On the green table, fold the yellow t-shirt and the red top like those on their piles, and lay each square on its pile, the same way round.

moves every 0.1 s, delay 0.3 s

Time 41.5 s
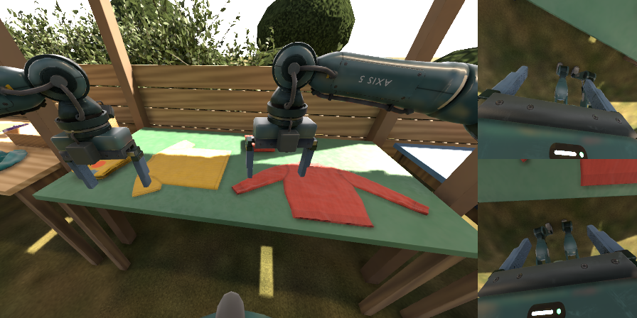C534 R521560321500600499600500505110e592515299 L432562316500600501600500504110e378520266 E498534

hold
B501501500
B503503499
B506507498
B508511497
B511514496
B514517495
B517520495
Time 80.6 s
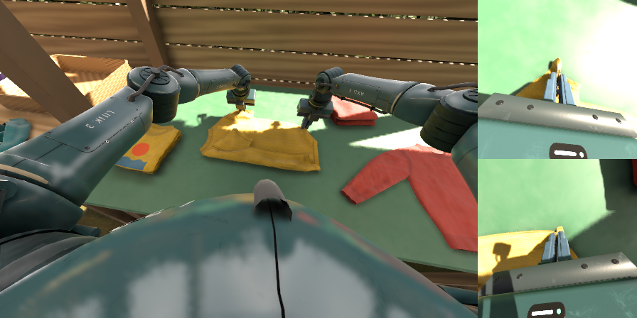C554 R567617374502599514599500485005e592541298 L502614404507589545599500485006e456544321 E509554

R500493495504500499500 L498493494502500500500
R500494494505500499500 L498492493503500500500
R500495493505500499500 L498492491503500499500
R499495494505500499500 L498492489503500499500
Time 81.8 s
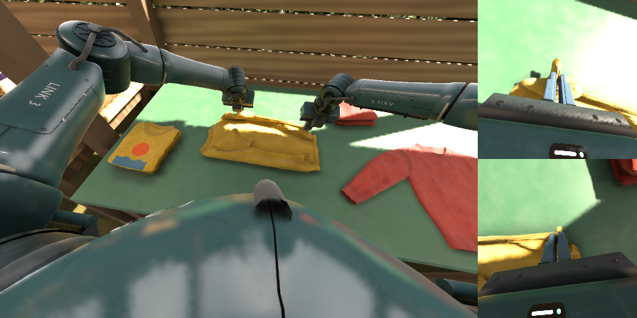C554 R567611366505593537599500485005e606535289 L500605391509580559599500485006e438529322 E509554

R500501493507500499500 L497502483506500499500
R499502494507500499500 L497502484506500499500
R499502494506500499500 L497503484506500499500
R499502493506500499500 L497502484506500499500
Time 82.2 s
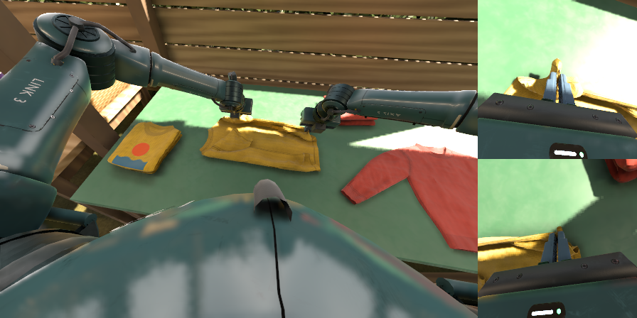C554 R566611363507589545599500485005e610535286 L499605384510575565599500485006e434528321 E509554

R499502493507500499500 L498503484506500499500
R499502493507500499500 L498504485506500500500
R499502494506500499500e504500496 L498504486505500500500
R499503494505500499500e503502497 L498505487505500499500e498504500
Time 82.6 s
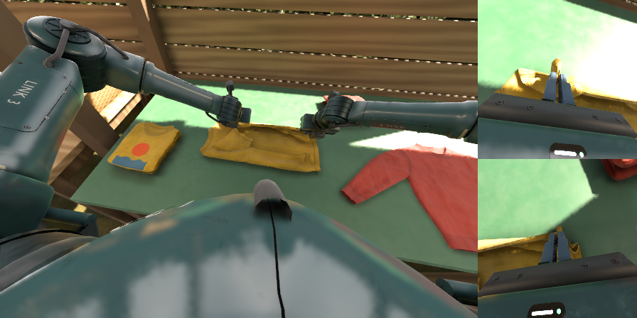C554 R566612360508584554599500485005e612536283 L498606377511568572599500485006e430530321 E509554

R499502494505500499500e504504496 L497506487505500499500e498506500
R499503494505500499500 L498505488505500500500
R500502495505500499500 L498505489504500500500
R500502495505500499500 L499505490504500499500
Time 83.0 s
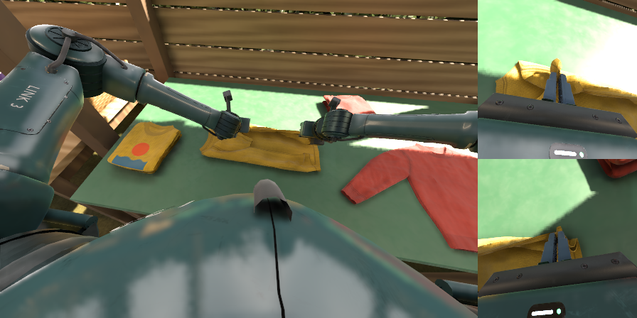C554 R565613358509578561599500485005e614538281 L497608371512562578599500485006e429532321 E509554

R499502495505500499500 L498505490504500499500
R499502496504500499500 L498504491503500500500e509497502
R499502496504500500500 L499504491503500500500e518485502
R500503496504500500500 L500504492503500499500e526480503
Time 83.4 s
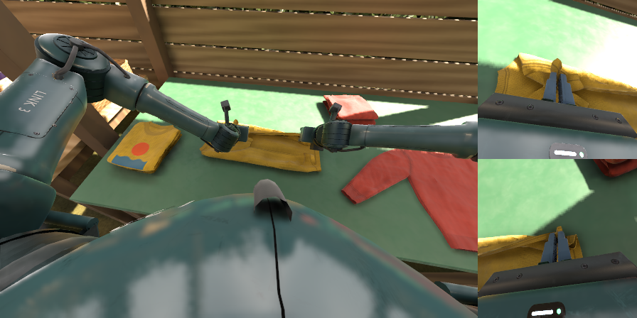C554 R565613355510573567599500485005e615540280 L496609366513557582599500485006e429535321 E509554

R500503496503500499500 L498505493502500500500e528481501
R499500497503500499500 L498503494502500500500e527482500
R499503496503500500500 L498504493502499500500e524489499
L499501496e516493499
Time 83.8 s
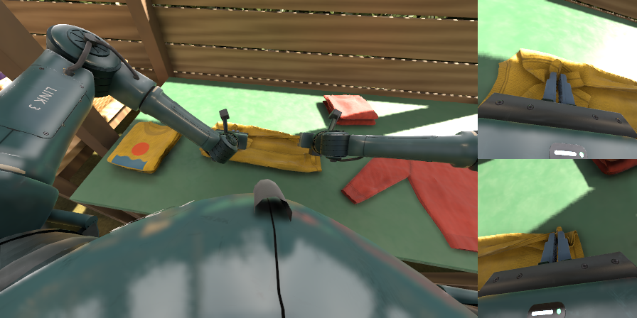C554 R565615354510569572599500485005e616543279 L496612363513553584599500484006e439529322 E509554

Le504498500
R500500500
R500501500
hold
